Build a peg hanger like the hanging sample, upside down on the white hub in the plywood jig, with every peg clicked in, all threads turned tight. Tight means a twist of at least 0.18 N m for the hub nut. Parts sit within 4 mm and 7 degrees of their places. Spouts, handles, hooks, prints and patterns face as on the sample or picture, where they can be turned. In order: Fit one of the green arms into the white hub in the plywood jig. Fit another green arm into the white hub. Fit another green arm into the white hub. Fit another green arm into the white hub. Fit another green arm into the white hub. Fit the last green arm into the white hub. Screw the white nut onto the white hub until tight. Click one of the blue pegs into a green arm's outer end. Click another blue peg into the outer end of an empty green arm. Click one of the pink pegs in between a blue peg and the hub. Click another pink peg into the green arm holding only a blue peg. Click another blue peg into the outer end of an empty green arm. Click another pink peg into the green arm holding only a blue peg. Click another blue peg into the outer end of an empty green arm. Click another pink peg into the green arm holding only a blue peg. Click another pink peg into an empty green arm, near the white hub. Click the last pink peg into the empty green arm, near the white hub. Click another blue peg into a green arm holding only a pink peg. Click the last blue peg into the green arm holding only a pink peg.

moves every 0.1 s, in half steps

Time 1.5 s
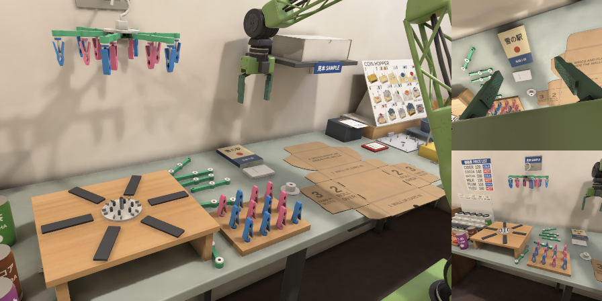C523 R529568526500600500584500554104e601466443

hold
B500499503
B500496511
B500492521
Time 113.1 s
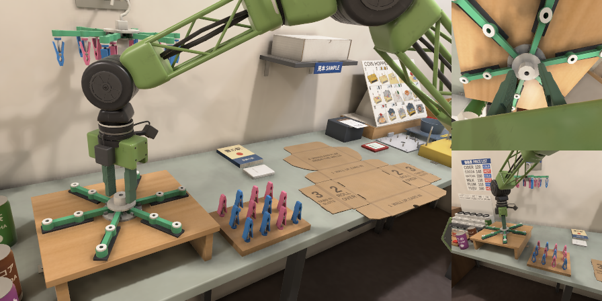C523 R450592394500600500590500457042e556483397

R516456504497480501497
R532466511493460502500
R547482512488442502497
R554494517487434501500
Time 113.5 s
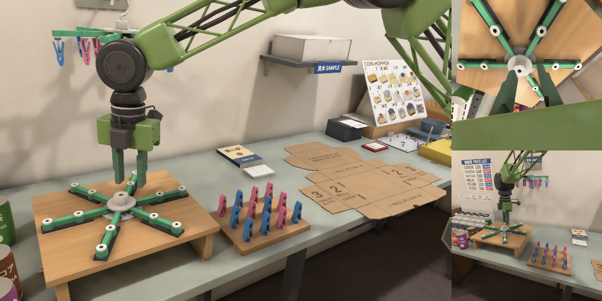C523 R457585396499600494599500484038e563475400

R554500515487432499500
R556502516488430497500
R560506517488428493500
R562506518488426493495
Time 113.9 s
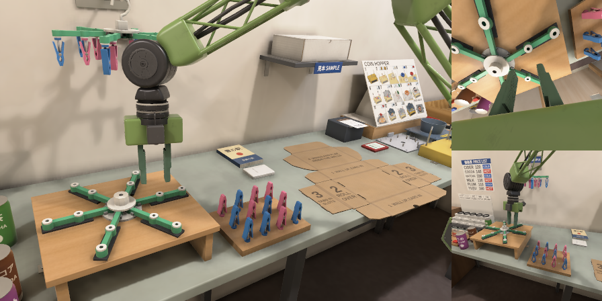C523 R469585399506599486593499536038e568470404

R565508521488424491500
R572508524489420489500
R576512530491416486497
R582512537492412482500
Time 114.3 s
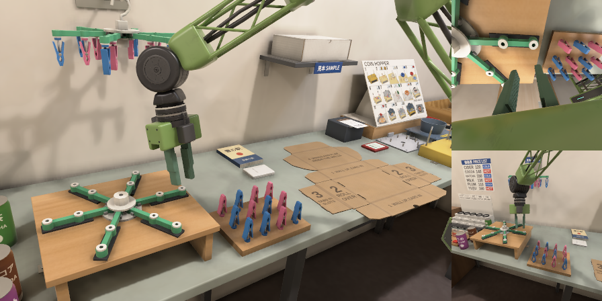C523 R484587404522597486557499582030e570468407

R587512547493410480497
R592514560494408476500
R597516571498408471500
R596520577503410471500
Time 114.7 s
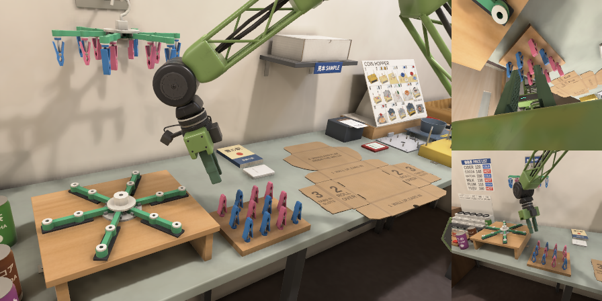C523 R504590416541591504493499600027e572466408

R587526573505420472500
R565534558506440479500
R538542539507460488500
R516538519505480493500
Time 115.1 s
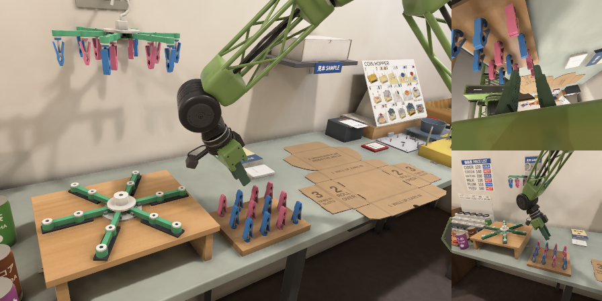C523 R518598429547584527449500586027e573466407

R504528506
R499514502
hold
hold
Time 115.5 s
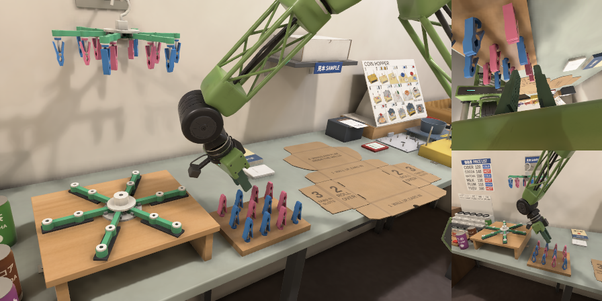C523 R519601429548583529447500585027e571467407

hold
R502514501
R504528501
R504548501
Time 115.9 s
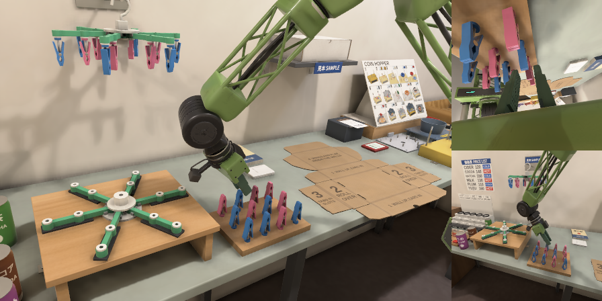C523 R519605430548583529447500585027e569469407

R502558501
R500552500
R500536500501500503500
R500518500
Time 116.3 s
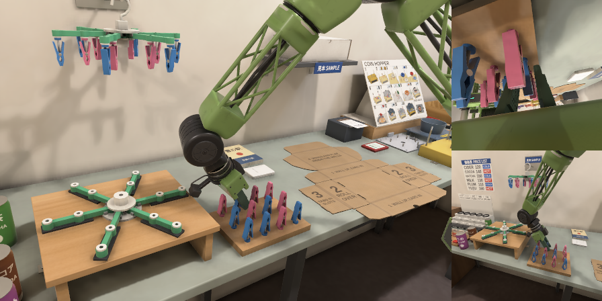C523 R520615430547583530447500585027e564474407

hold
hold
R502498501500500500473
hold
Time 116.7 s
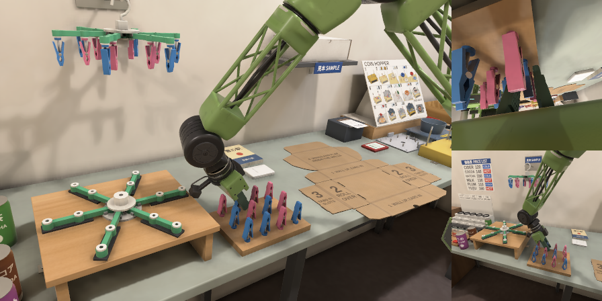C523 R520615430547583530447499585018e564474407

R500500500
hold
hold
hold
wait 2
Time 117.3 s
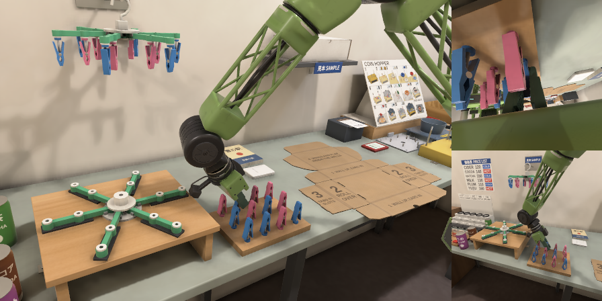C523 R520615430547583530447499585012e564474407

R500488500
R497472501500498500500
R489448506500490500500
R471432512501478498500
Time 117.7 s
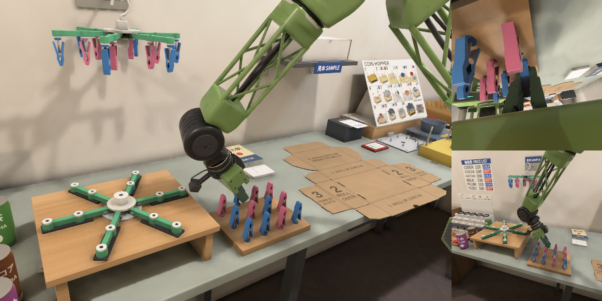C523 R519609430546583531445500583012e567471407

R442426511501456498500
R409430507503436499500
R387440492503426499500
R374450480502422501500
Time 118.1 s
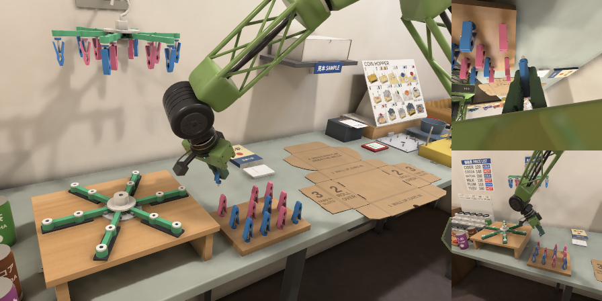C523 R501594431531582548416500554012e570468401

R370458470502420501500
R368464465499420502500
R364476459499420502500
R362482458499418502500
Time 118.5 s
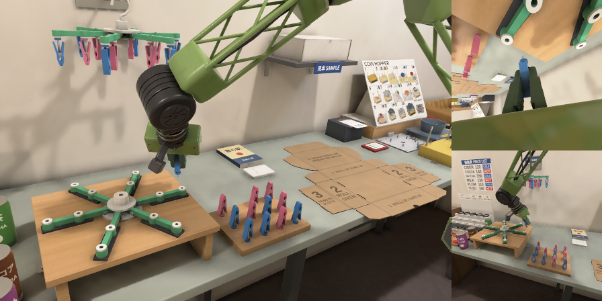C523 R473586424500583556400501499012e569469394

R361488455499418502500
R363488454499418502500
R371490455499422502500
R383490460499428502500
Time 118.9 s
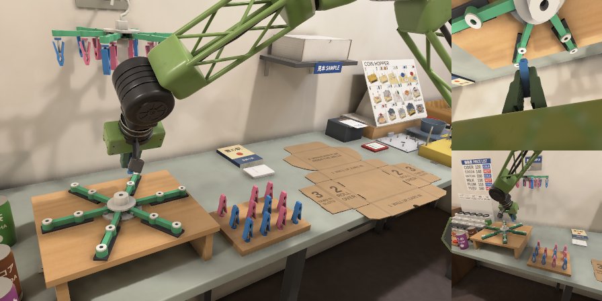C523 R445583415469583547417501444012e564474392

R396488465499436502500
R407484469499442502500
R427494478499454502500
R453510488499468502500
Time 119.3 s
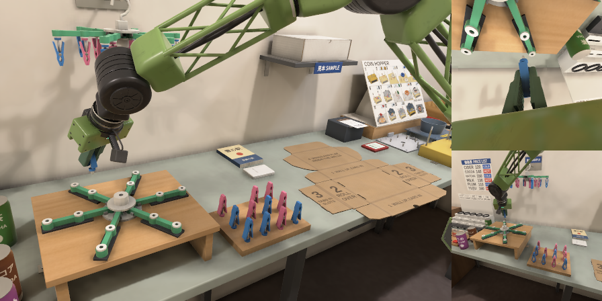C523 R425581409453583530447501415012e560479395

R474524494497482501500
R490526498
R498520499
hold
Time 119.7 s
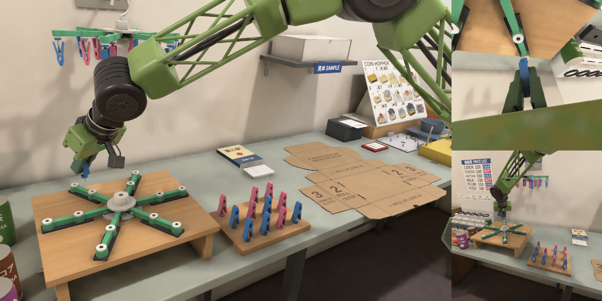C523 R422585409450583526454500411012e557482396

hold
hold
hold
R489504506
R476506512
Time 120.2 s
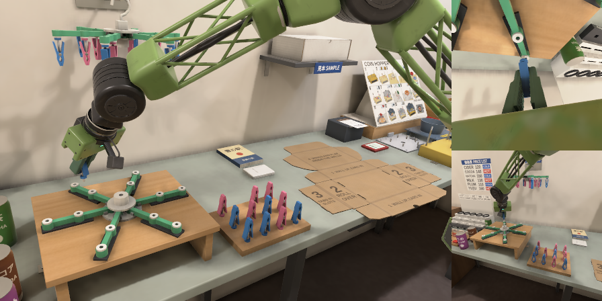C523 R420586409450583526454500411012e557483396

R465510518
R463510518
R473516513
R489520506
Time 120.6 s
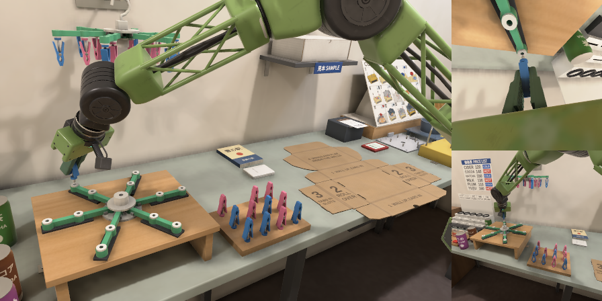C523 R414589412451583526454500411012e552489398

R497522501
R500526500
R500524500
R500526500
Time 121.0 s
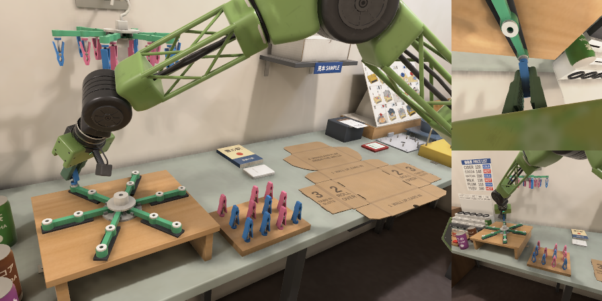C523 R414592412450583526454500411012e550491398

R500526500
R500518500
R500508500
R500500500
R500498500
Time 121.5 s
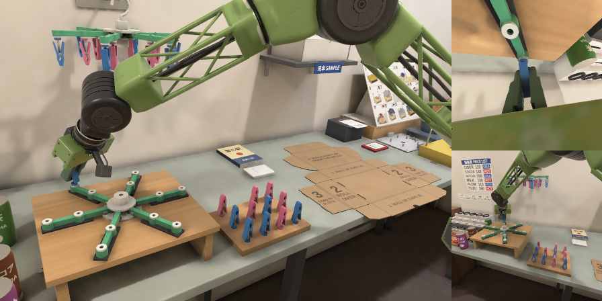C523 R414592412450583526454500411012e550491398

hold
hold
R502498501
R502498501500500500510
hold
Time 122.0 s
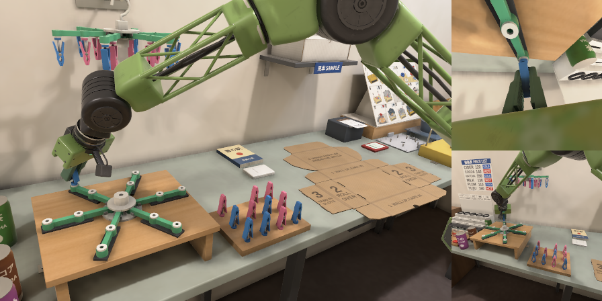C523 R414592413450583526454500411014e550491398

hold
hold
hold
hold
R500488500
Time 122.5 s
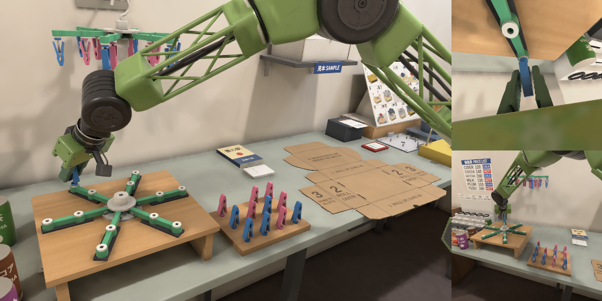C523 R414592413450583526454500411022e550491398

R500472500
R500450500
R501440498
R508442497500504500500
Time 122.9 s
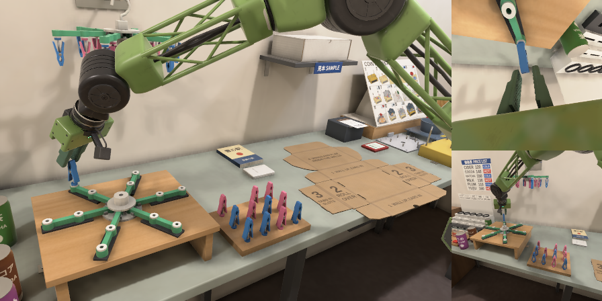C523 R414581412450583526454500411022e553487398

R520454493502510501500
R546480486502524501500
R571504479502538501500
R587518481502546501500
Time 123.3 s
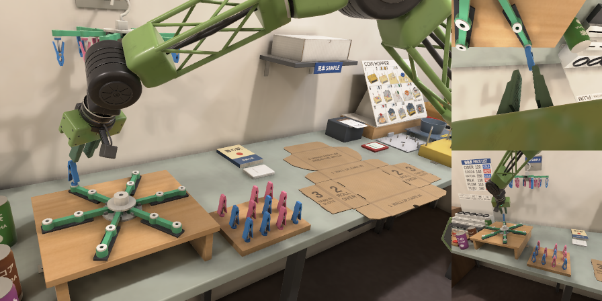C523 R426578409456582536436500423022e559481394

R599522490502552501500
R612524495503560499503
R627522499503568499503
R639520501502572501500
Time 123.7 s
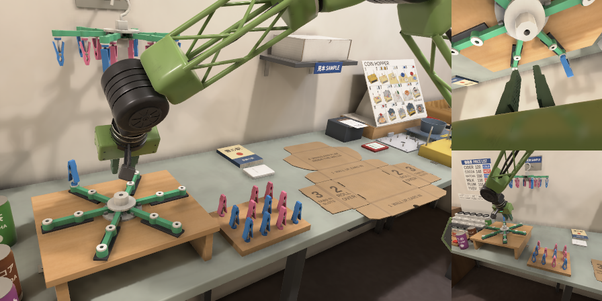C523 R451583408476581553409500458025e565474387

R646516506502574501500
R647516504503574499500
R646518500501574496500
R647516498501574498500
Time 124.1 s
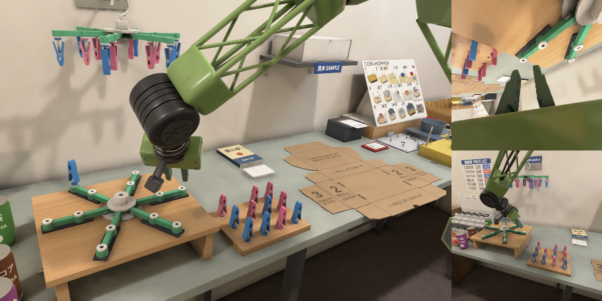C523 R482586408506581559401499511025e571468384

R649516499501574498500
R647518498501572498500
R646518495499572497500
R640522493499572497500
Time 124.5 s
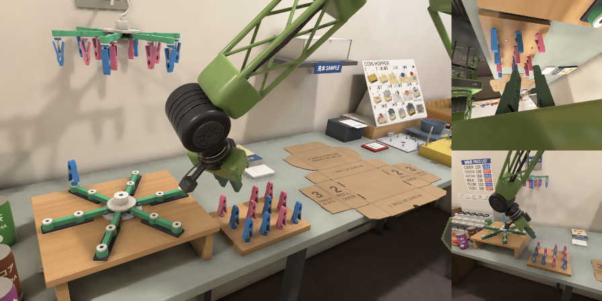C523 R513590408534580548419499559025e576463387

R632524492499568497500
R610530494499556497500
R577540496499540497500
R545544496499524497500
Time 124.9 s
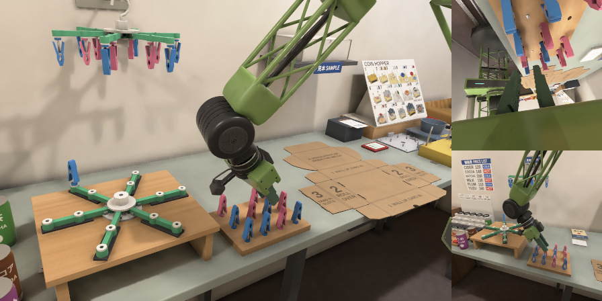C523 R533597407550580533445499584025e579460391

R519536497
R504524500500504500500
hold
hold
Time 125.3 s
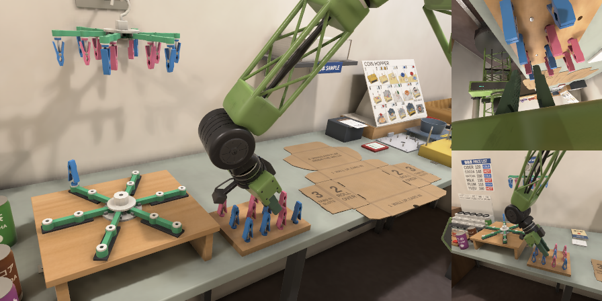C523 R535601406551580532448499585025e577462392

hold
hold
R500514500
R500528500
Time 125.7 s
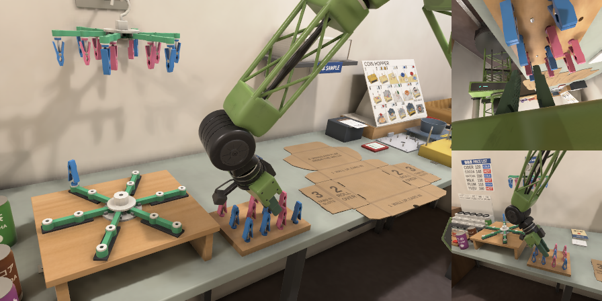C523 R535603406551580532448499585025e576463392

R500546500
R502556501
R499552502
R497536501
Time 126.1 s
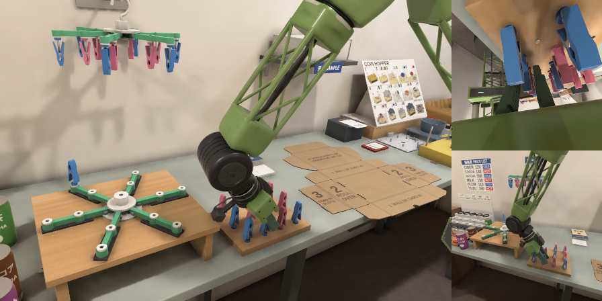C523 R534613407551580532448500585025e570468392

R500516500
hold
hold
R500500500500500500475
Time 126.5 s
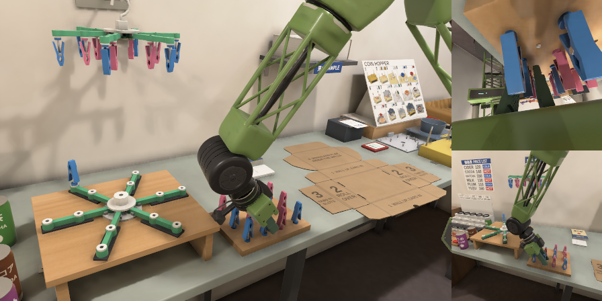C523 R535615407551580532448499585025e569470391

hold
hold
hold
hold
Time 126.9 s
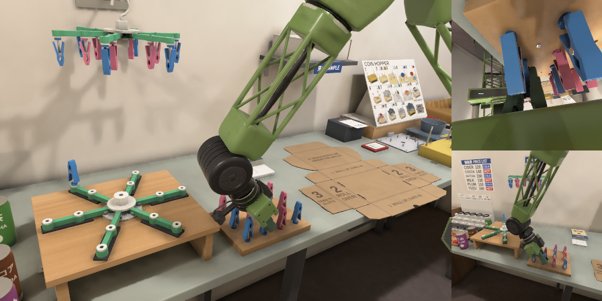C523 R535615407551580532448499585012e569470391

hold
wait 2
R500488500
R498470499500498500500
R488446504500494500500
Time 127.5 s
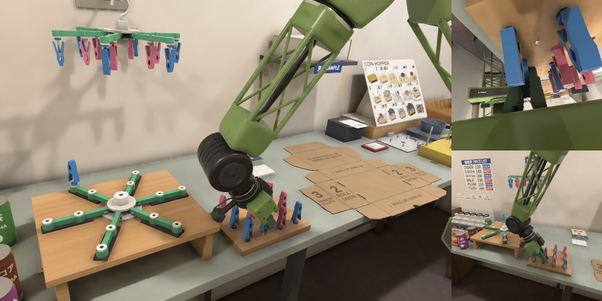C523 R534612407551580532447500585012e570468391

R470426510501486498500
R441416518501474498500
R412418521500464500500
R389434525500458500500
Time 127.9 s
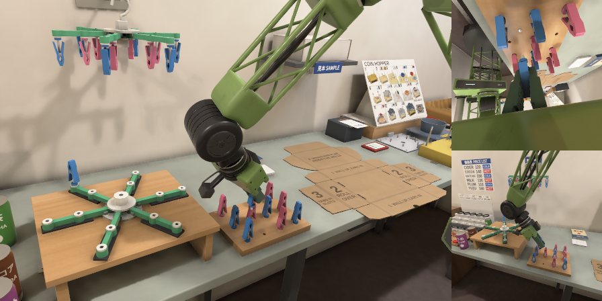C523 R522595410545580540433500574012e576463391

R376450526502454501500
R369464528502454501500
R367468527502454501500
R366472529502454501500
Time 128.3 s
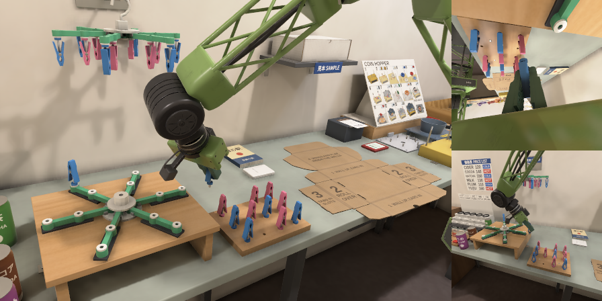C523 R495586416530580552413501549012e570468390

R364474528502454501500
R363476530501454503500
R367478527501454503500
R377484522501458503500
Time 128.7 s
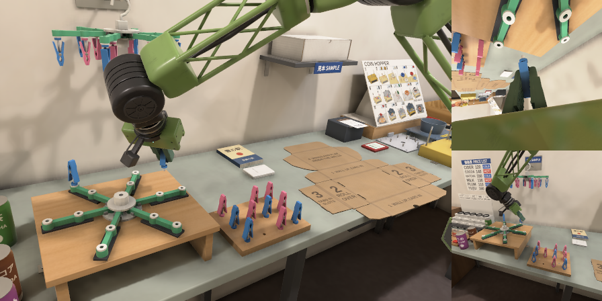C523 R467580422511580559402500518012e562476391

R391498519500464500500
R423514515500474500500
R454528508501482503500
R478530502
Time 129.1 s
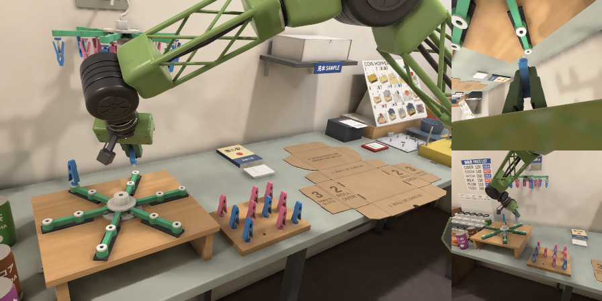C523 R450581425499580560400500498012e556484393

R493528502
R498518499
R501506498
hold
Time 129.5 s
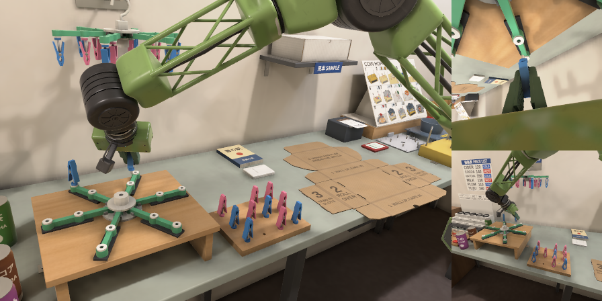C523 R449585425498579561400500497012e555485393

hold
hold
R500502511
R499504523
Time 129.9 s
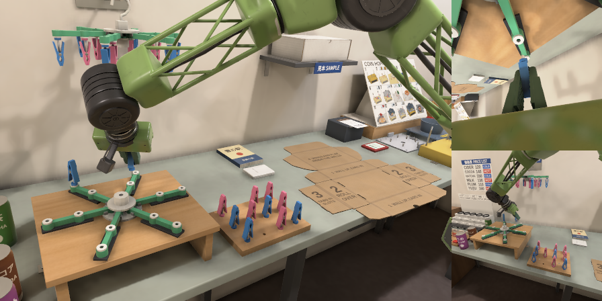C523 R449586426498580561400500497012e555485393

R498506533
R498506538
R499510536
R500512528
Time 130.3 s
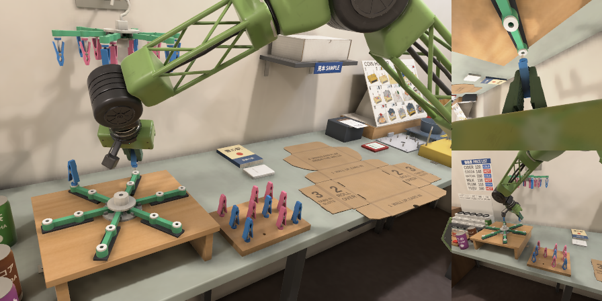C523 R449587434498580560400500497012e554486397

R499516514500498500500
R500516506
R500520500
R500522500
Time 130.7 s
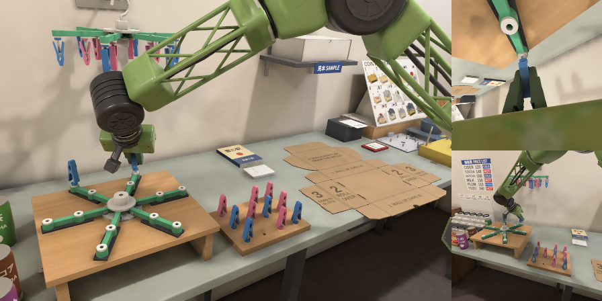C523 R449591435498580561400500496012e553487398

R500524500
R500526500
R500524500
R500518500
R500508500
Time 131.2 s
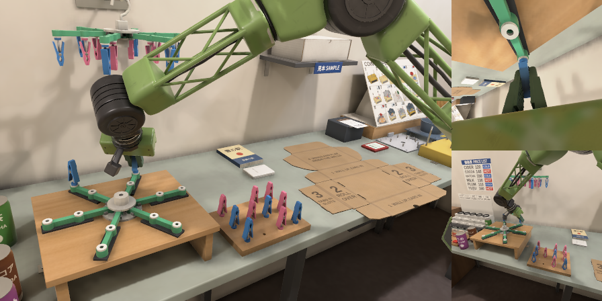C523 R449592435497580561400499496012e552488398

R500500500
R500498500
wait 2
R500498500
hold
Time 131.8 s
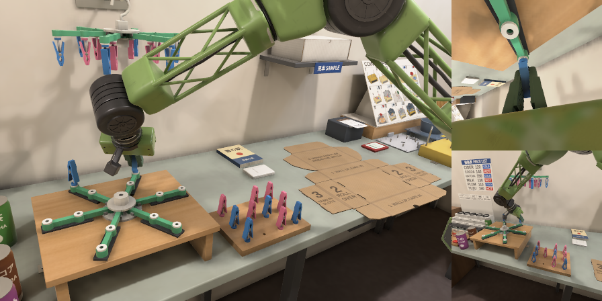C523 R449592435498580560400500496012e553488398

R499498502
R499498502
hold
hold
R500500500500500500510
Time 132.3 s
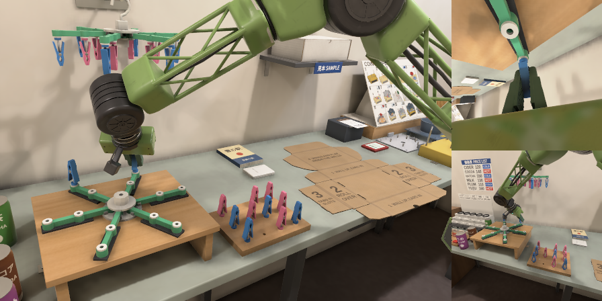C523 R449591435498580560400500496012e553488398

hold
hold
hold
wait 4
R500502500
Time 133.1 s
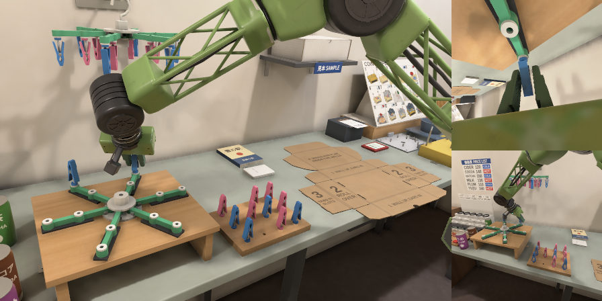C523 R449591435498580560400500496022e553488398

hold
hold
hold
R500486500
R500470500
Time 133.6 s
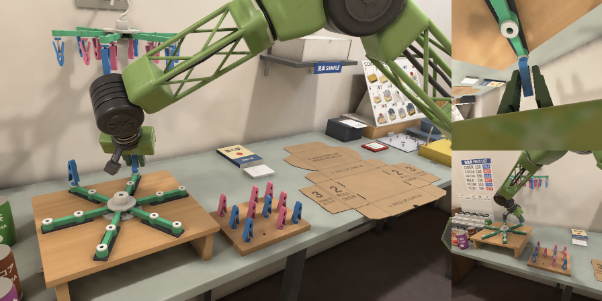C523 R449591435498580560400500496022e553487398

R500450500
R503438499500502500500
R511438494500510500500
R527450485498520499500
